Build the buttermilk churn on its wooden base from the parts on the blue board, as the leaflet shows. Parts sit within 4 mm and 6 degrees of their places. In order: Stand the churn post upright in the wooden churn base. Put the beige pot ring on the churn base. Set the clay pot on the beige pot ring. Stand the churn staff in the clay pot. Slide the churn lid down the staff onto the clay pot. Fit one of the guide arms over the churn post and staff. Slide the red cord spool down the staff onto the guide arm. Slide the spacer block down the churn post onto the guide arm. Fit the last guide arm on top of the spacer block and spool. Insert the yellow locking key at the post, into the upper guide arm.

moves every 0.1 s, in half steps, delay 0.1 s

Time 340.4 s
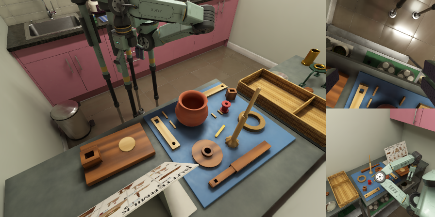C547 R462602415500600500558500581120e544568443

hold
B504498494
B513492480
B523484463
B531478450
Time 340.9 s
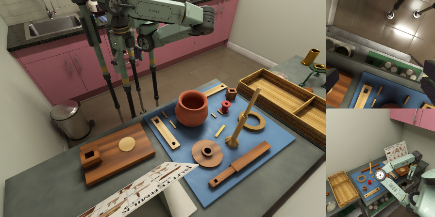C547 R459602410500600499562500579120e543568438

B534476445
B531478450
B524483461
B512492480
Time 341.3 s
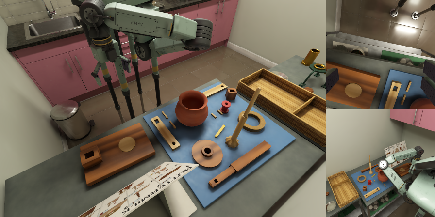C547 R446602390500600500573500568120e533568405

hold
hold
hold
hold
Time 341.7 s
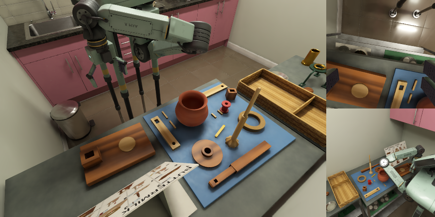C547 R444602389500600500574500567120e530568398

hold
hold
R522506484496492500460
R546514467494484499460
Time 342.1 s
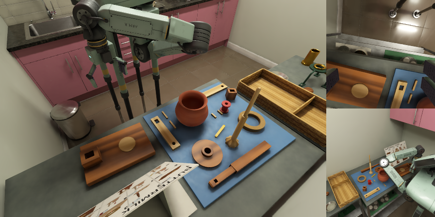C547 R445602388500600500574500567120e530568399

R565518453492478499460
R576520444490474499460
R581520442490472499460
R585520443492472497462
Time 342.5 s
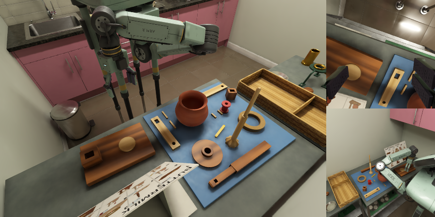C547 R462607376501600493559505581089e542574408

R585518443494472495500
R585518443494472495500e531498548
R586520445494470495500e526480555
R586518445496470496500e520486542
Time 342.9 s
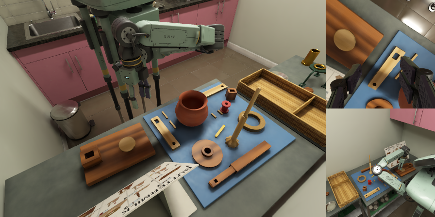C547 R481611364506599490540507591060e550575418

R586518445499470494500e515500526
R588520445499468494500
R588518449499468494500
R586518451501468492500
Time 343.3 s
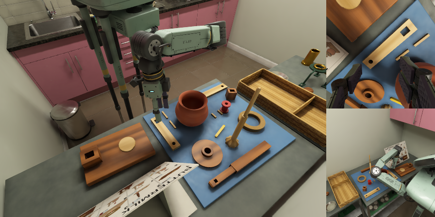C547 R500615352511599492518506598060e552576422

R586520449503468490500
R588520447503468490500
R588520451503468490500
R590520451505468488500
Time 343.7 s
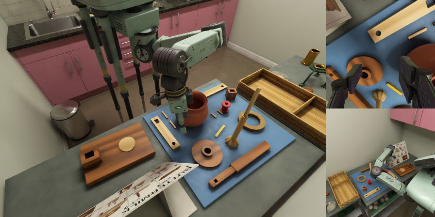C547 R520620341519598499494502600060e551576419

R589520453506470485500
R587522453506470485500
R589522455506470483500
R589522457508472481500
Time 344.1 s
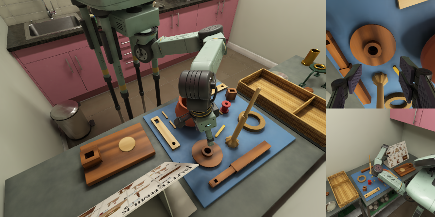C547 R537624332527596509473498596060e548577414

R589520457508476479500
R589520459509480477500
R589522461509482473500
R584520465507486473500
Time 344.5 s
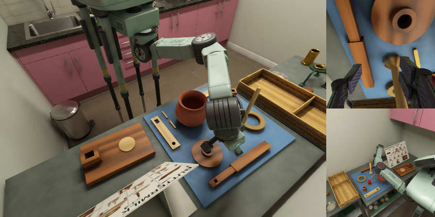C547 R558629324538590522456497590060e540580402

R563514473504492478500
R544508481504496482500
R523504488
R505502494500500496500
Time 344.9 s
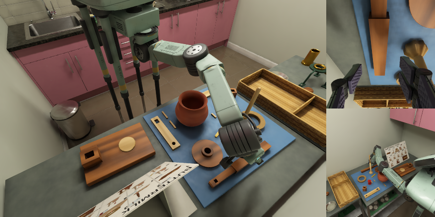C547 R571632319549582529450499586060e531586391

R500498498
hold
R500502500
R508524505
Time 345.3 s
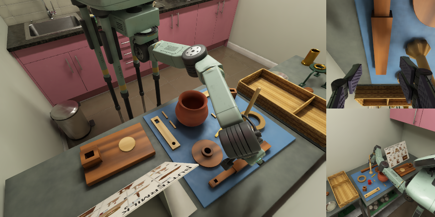C547 R571632319550582529450500587060e531586391

R515546510
R519552512
R517548512
R513538509498500498500
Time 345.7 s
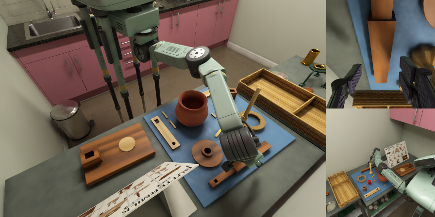C547 R574643321550582529450500586060e535590394

R510526505498500498460
R506516503500500500460
R502508502500500502460
R500502500500500500460
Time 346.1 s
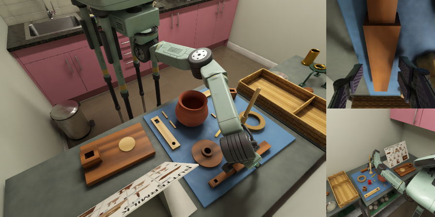C547 R576647322550582528450501587049e537592395

R500498500500500500460
R498500500500500500460
R500500500
hold
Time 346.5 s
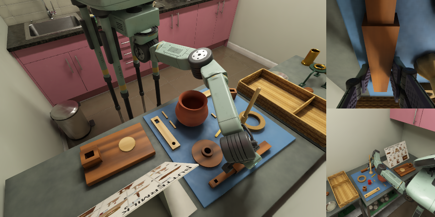C547 R576647322550582528450501586031e537592395

hold
R500474500
R496450500498502500500
R486434499492506503500
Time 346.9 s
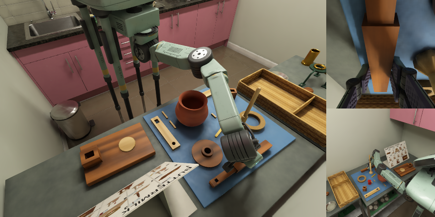C547 R575642322550582528450501587031e537589395

R476430497483510504500
R466424496477514506500
R456414495471516507500
R450414497469512509500e528456557
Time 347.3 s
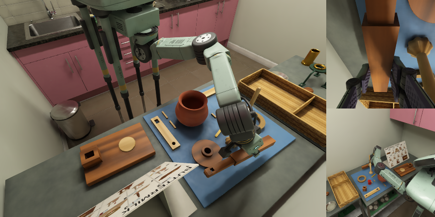C547 R568625321549587508459515590031e543577406

R444416496469508511500
R438422497468502513500
R434424497468498515500
R430432499468496517500e513490530
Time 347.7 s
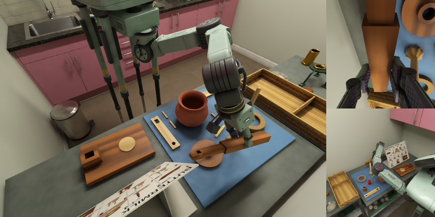C547 R557609321543590488460531586031e546571415

R426438498470492517500e514506520
R424446500472488517500e509502513
R423452502474484517500e503492510
R421458502474482517500
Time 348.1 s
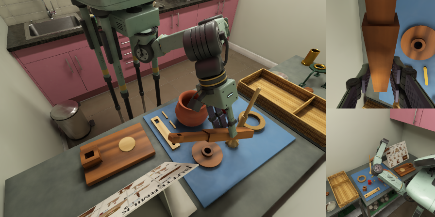C547 R538595321532589469448545573031e548569420

R419464501476482518500
R417472503478480518500
R419476503478480518500e498518482
R419482505480478518500e499524476
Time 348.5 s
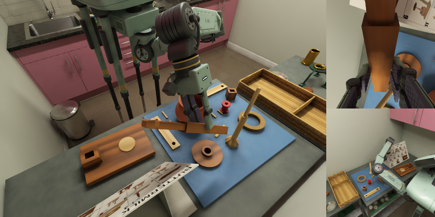C547 R520588321527586457432549555031e548569419

R417488505480478518500e490504479
R413490507480476516500e484492482
R413492507482476518500
R413498507482476518500
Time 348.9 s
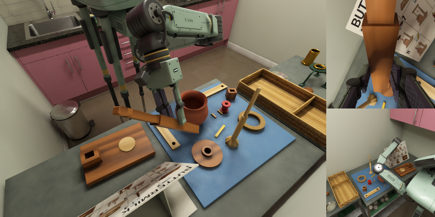C547 R503586323525583450419546537031e546569416

R411502509482476518500
R409506508482474516500
R404512510482474518500e466492462
R406516510482476516500e462516444
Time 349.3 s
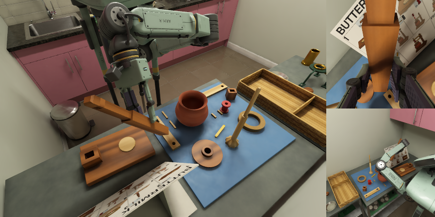C547 R481587325524578442408537511031e538566408

R409520508482476516500e456518441
R407524508482474516500e447502450
R402526510482474516500e441494453
R402530512480476516500
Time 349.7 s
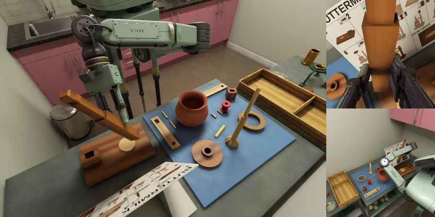C547 R460593326527573437404526489031e526567396

R404534510478476516500
R409536508478476516500
R411538507480478514500
R413542507480478514500
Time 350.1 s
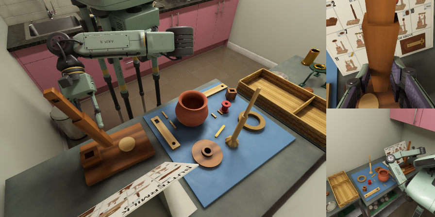C547 R442600328531566431405513471031e514566389

R421540506479478512500
R441532504483484508500
R462522502487490505500
R482510500494494503500
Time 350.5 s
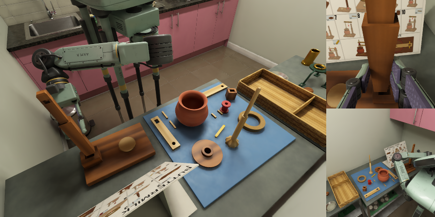C547 R426608329537558427410501456031e493569381

hold
R500500500
hold
hold
R500508502
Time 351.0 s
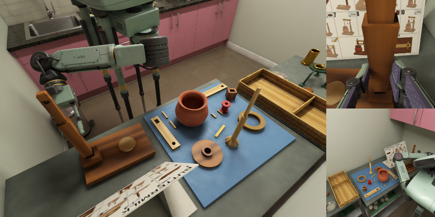C547 R425608329537558427411500455031e492569380

R502516502
R502518502
R500520500
R500526500
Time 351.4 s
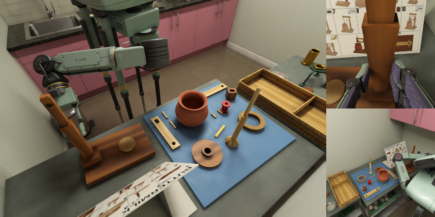C547 R425612329537558427411500455031e493570380

R500532500
R500530500
R500524502
R500518502
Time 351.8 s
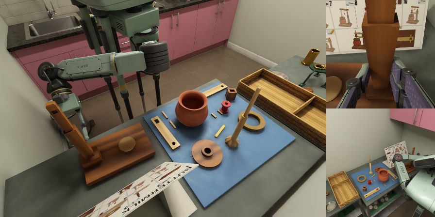C547 R425618329537558427411500455031e492573378

R500516500
R500510500
hold
hold
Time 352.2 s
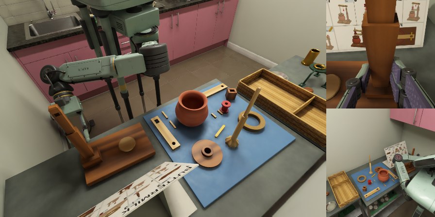C547 R425621329537557427411500455031e492575378

R500502500500500500521
R500500500
hold
hold
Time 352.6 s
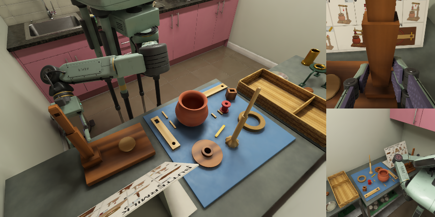C547 R425621329537557427411500455040e492575378

hold
R498500502
R490494519
R482486538500500500540
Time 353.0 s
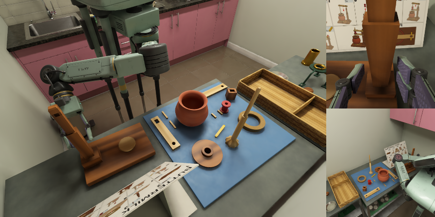C547 R424620331537557427411500455052e491574378

R477482548500500500540
R479482548500500500540
R496486538502500502540
R517492528506500503540
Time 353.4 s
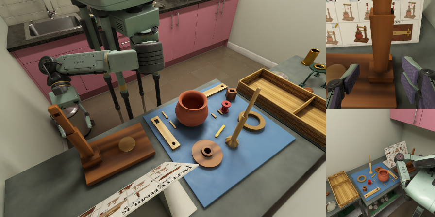C547 R420617340536557427411500455071e488572378

R547496527509500507540
R573494532511500509535e589480530
R589494536513498511500e602478541
R595494536513494509500
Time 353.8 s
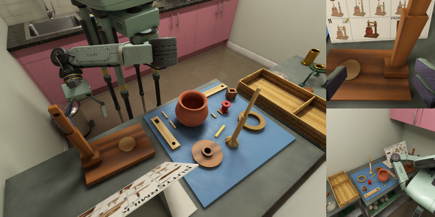C547 R432615347533564431410497455106e500570381

R599494533513490509500
R600492529511488509500
R598492529511486509500e593492566
R601494529511486509500e592492578
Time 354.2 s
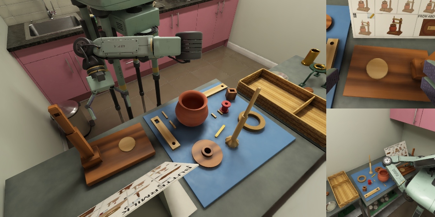C547 R454614354532572439414494449119e522571391

R602494527511484509500
R602494523513484511500e584512583
R600494521511484511500e576502597
R600494523511484509500
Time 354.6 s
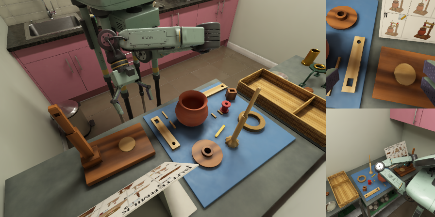C547 R479612360531580449422492438119e546572414

R600496521511484511500e560516597
R601498517511482511500e550508600
R603498517511482511500e544520593
R603500515511484513500e534520592
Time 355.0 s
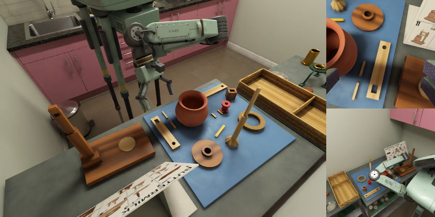C547 R498612364530586459430491430119e556574431

R603502513511484513500e526510593
R599502513511484513500e520516577
R597506512511484513500e515524562
R602510509511484513500e505504565
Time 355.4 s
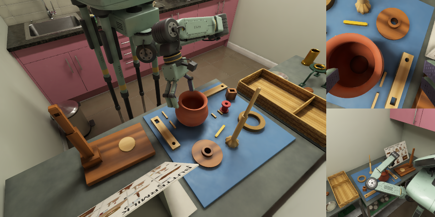C547 R520612367524592469439490421119e562579450

R600510507511486513500e502498557
R600510507511486513500e506514537
R602516505511486513500
R600522505511486513500
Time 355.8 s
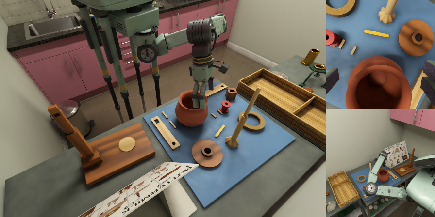C547 R543615369516597480450490414119e564581461

R596524502509486511500
R595526500509486511500e497494506
R595532500511488511500e496488498
R595534500509488509500e502504484
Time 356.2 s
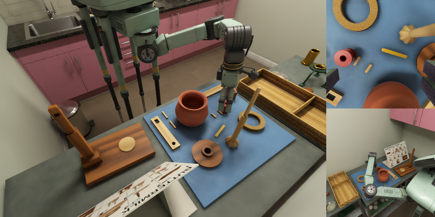C547 R565620369508599489460493409119e564584463

R591540496509490507500e507522475
R589544493510490505500e506522466
R583546493508490505500
R577546492506490503500
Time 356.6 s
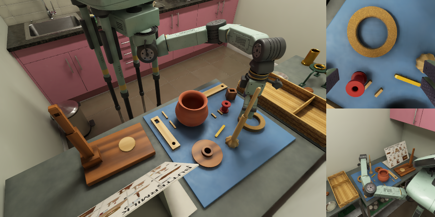C547 R587631369501600497468497405119e565589456

R559538494506492501500
R539526494504496500500
R519514496
hold
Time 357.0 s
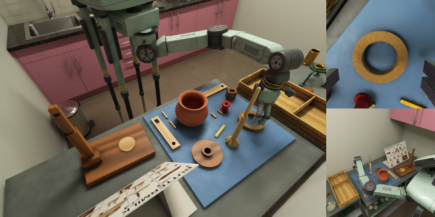C547 R597637368499600500472500404119e566591451

hold
R500498498
hold
R500504500
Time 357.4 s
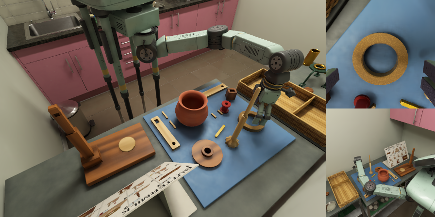C547 R597637368500600500472500404119e566591451

R500526500500498498500
R500550500
R500558500
R502552500
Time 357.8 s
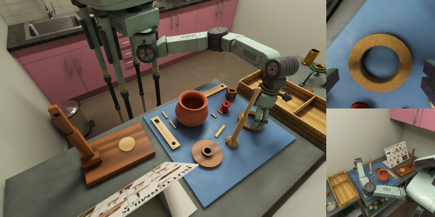C547 R597646368500600500473500404119e566595452

R500540500
R500530500500500500460
R500516500500500500460
R500506500500500500460
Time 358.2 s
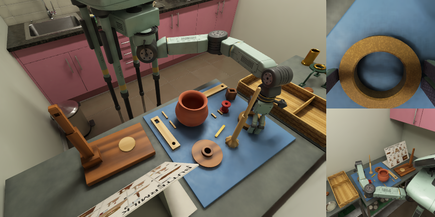C547 R597652368500600500473500404116e567599453

R500502500500500500460
R500502500500500500460
R500502500500500500490
R500502500500500500490
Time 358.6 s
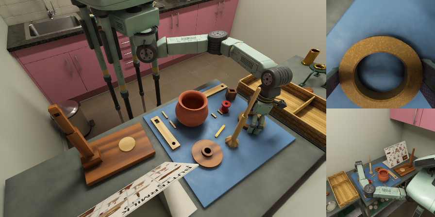C547 R597652368500600500473500404110e567599453

R500502500500500500490
hold
hold
R498478500
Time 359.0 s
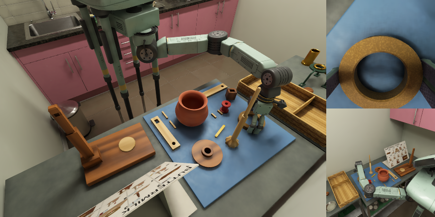C547 R597652368500600500473500404110e567599453

R494454499
R484442500
R470442503498500500500
R453436505
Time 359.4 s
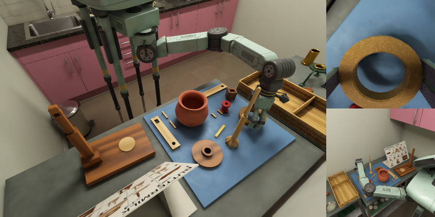C547 R594643368501600500473500404110e566595453

R439428506498500502500
R429426504
R425432504500502502500
R424438500
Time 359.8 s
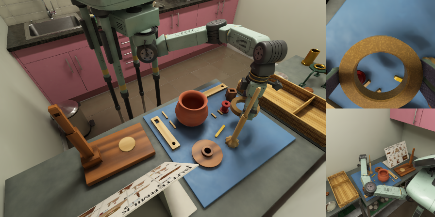C547 R581628369501600498473498404110e565587457

R418442499e492474497
R414450497502500504500
R410456494
R407462490502500504500
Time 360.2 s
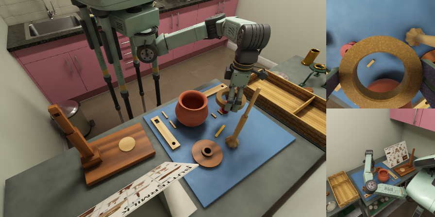C547 R560615369500600498472498404110e563579456

R405468488502500504500
R403476488504500504500
R403484486
R401490483502500502500
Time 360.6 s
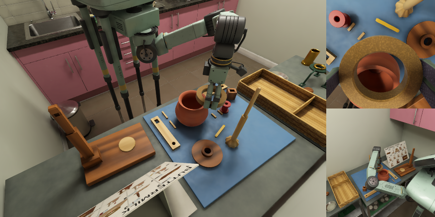C547 R538609366498600500472499404110e560573450

R401496481502500504500
R402502479504500504500
R402508479e484492446
R402514477502500504500
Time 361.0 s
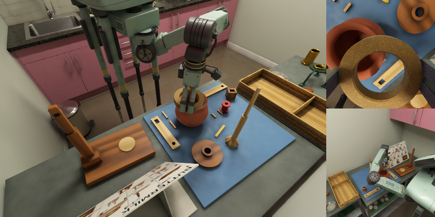C547 R517609362496600502473501404110e556569440

R404520476
R408524476e478498441
R408528476500498502500e482524428
R410534474e480530425
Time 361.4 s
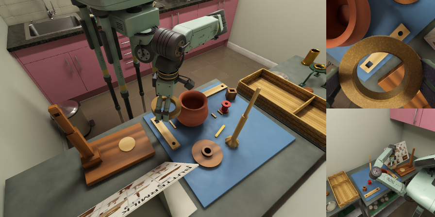C547 R498614357495600503473501404110e553569430

R415538471e471516433
R415542471e465506436
R417548471498498500500e462506438
R423554470498498498500e463528432
